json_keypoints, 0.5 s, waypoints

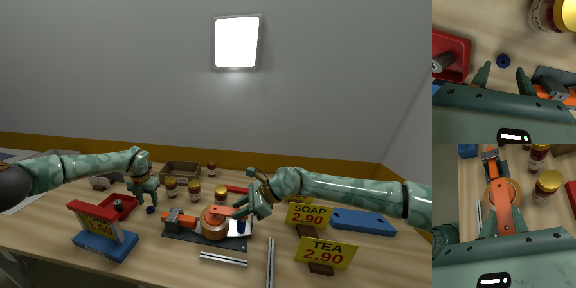R 550 15 939, 2 70 -71, 100 -1 2, 33. L 581 373 876, 1 -2 -100, 1 -100 2, 53. Base. Camera 177 16 1356, 89 16 -42, 18 -98 0
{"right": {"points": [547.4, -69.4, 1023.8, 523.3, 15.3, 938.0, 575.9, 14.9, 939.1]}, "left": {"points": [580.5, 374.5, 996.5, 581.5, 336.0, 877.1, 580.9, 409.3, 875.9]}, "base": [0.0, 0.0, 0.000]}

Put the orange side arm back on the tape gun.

{"right": {"points": [547.7, -68.7, 1011.3, 539.8, 16.0, 926.0, 560.3, 15.7, 926.3]}, "left": {"points": [582.0, 376.2, 958.3, 583.6, 338.4, 838.9, 581.3, 410.1, 837.7]}, "base": [0.2, -0.4, 0.000]}
